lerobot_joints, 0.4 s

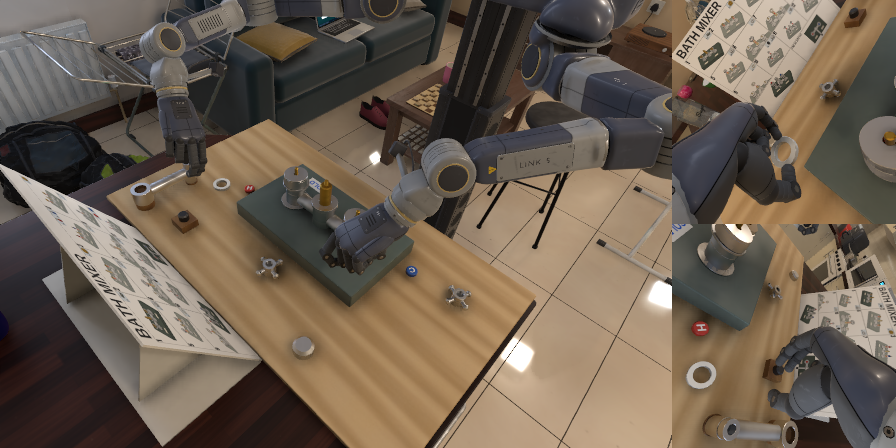R joints 49 80 -84 60 113 -67 -78, 607 -265 119, 21 -2 -98, 22 97 3, 32, tips 15 24 124, 24 71 125, 6 70 125, -10 40 66, -21 39 60. L joints 47 98 -104 93 84 -39 22, 559 156 132, 1 0 -100, -87 50 -1, 22, tips 17 -22 106, 17 -72 107, 6 -45 63, -10 -43 56, -22 -42 51. Torso joints 650. Base. Camera 938 414 713, -53 -43 -73, -68 72 7
{"right_j1.pos": 49.3, "right_j2.pos": 80.4, "right_j3.pos": -84.2, "right_j4.pos": 59.9, "right_j5.pos": 112.7, "right_j6.pos": -66.7, "right_j7.pos": -78.0, "right_grip.pos": 33, "right_thumb_x.pos": 15.3, "right_thumb_y.pos": 23.7, "right_thumb_z.pos": 124.1, "right_index_x.pos": 23.6, "right_index_y.pos": 70.7, "right_index_z.pos": 125.2, "right_middle_x.pos": 6.0, "right_middle_y.pos": 70.1, "right_middle_z.pos": 125.0, "right_ring_x.pos": -9.8, "right_ring_y.pos": 40.1, "right_ring_z.pos": 66.4, "right_little_x.pos": -21.4, "right_little_y.pos": 39.2, "right_little_z.pos": 59.6, "left_j1.pos": 47.1, "left_j2.pos": 98.2, "left_j3.pos": -104.5, "left_j4.pos": 93.0, "left_j5.pos": 83.6, "left_j6.pos": -39.4, "left_j7.pos": 21.8, "left_grip.pos": 22, "left_thumb_x.pos": 16.6, "left_thumb_y.pos": -21.7, "left_thumb_z.pos": 106.3, "left_index_x.pos": 17.0, "left_index_y.pos": -71.7, "left_index_z.pos": 107.3, "left_middle_x.pos": 6.2, "left_middle_y.pos": -44.8, "left_middle_z.pos": 62.8, "left_ring_x.pos": -10.0, "left_ring_y.pos": -43.1, "left_ring_z.pos": 55.8, "left_little_x.pos": -21.9, "left_little_y.pos": -41.7, "left_little_z.pos": 50.6, "t1.pos": 650.3, "forward.pos": 0.0, "left.pos": 0.0, "turn_left.pos": 0.0}

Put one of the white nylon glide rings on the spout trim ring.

{"right_j1.pos": 38.9, "right_j2.pos": 79.8, "right_j3.pos": -80.5, "right_j4.pos": 29.7, "right_j5.pos": 116.6, "right_j6.pos": -80.4, "right_j7.pos": -109.2, "right_grip.pos": 33, "right_thumb_x.pos": 15.3, "right_thumb_y.pos": 23.4, "right_thumb_z.pos": 124.2, "right_index_x.pos": 23.6, "right_index_y.pos": 70.9, "right_index_z.pos": 125.2, "right_middle_x.pos": 6.0, "right_middle_y.pos": 70.3, "right_middle_z.pos": 125.1, "right_ring_x.pos": -9.9, "right_ring_y.pos": 40.9, "right_ring_z.pos": 65.9, "right_little_x.pos": -21.2, "right_little_y.pos": 39.2, "right_little_z.pos": 59.7, "left_j1.pos": 38.6, "left_j2.pos": 102.4, "left_j3.pos": -99.2, "left_j4.pos": 103.9, "left_j5.pos": 73.4, "left_j6.pos": -48.9, "left_j7.pos": 45.8, "left_grip.pos": 7, "left_thumb_x.pos": 16.8, "left_thumb_y.pos": -24.7, "left_thumb_z.pos": 105.4, "left_index_x.pos": 17.7, "left_index_y.pos": -67.2, "left_index_z.pos": 106.2, "left_middle_x.pos": 6.2, "left_middle_y.pos": -44.8, "left_middle_z.pos": 62.7, "left_ring_x.pos": -10.3, "left_ring_y.pos": -42.5, "left_ring_z.pos": 56.1, "left_little_x.pos": -21.5, "left_little_y.pos": -41.7, "left_little_z.pos": 50.5, "t1.pos": 650.4, "forward.pos": 0.0, "left.pos": -0.1, "turn_left.pos": 0.0}
